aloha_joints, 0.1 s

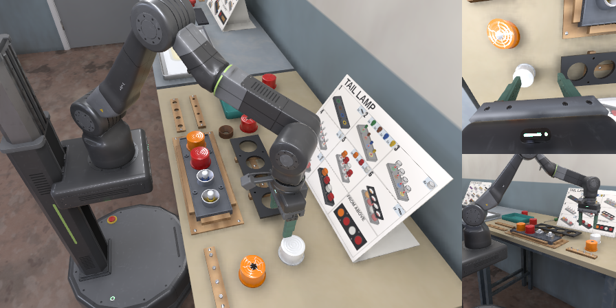R joints 42 48 61 0 71 -42, 472 -460 99, 0 0 -100, 1 100 0, 76. Torso joints 446. Base. Camera 236 -891 760, 18 70 -69, 97 -25 0
[0.735, 0.846, 1.058, 0.003, 1.239, -0.728, 0.69, 0.446, 0.000, 0.000, 0.000]

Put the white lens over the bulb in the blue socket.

[0.760, 0.936, 0.913, 0.002, 1.288, -0.752, 0.69, 0.446, 0.000, 0.000, 0.000]
